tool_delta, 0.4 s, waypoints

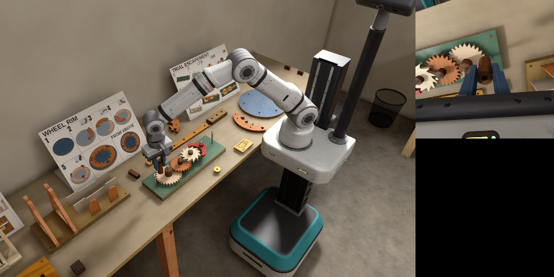R -194 965 902, 0 100 0, -79 0 -61, 23. Base. Camera 1113, 0 67 74, 100 0 0

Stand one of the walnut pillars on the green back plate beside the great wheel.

R474517501499500481477 B500500500
